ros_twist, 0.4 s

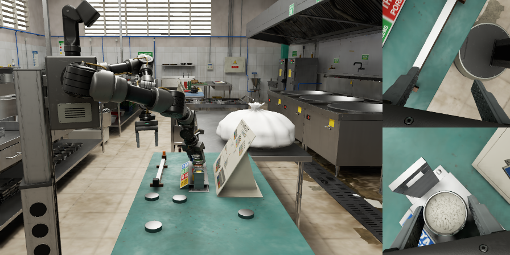R 641 114 46, 38 33 -86, 65 -76 0, 64. L 374 119 149, -2 -27 -96, -100 6 0, 80. Base. Camera 58 -1423 543, 33 92 -19, 94 -33 0

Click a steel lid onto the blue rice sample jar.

right_twist: {linear: {x: 0.000, y: 0.000, z: 0.003}, angular: {x: 0.00, y: 0.00, z: 0.00}}
right_gripper: {position: 0.066}
left_twist: {linear: {x: -0.046, y: -0.251, z: -0.053}, angular: {x: -0.20, y: 0.01, z: -0.02}}
left_gripper: {position: 0.080}
cmd_vel: {linear: {x: 0.000, y: 0.000}, angular: {z: 0.000}}
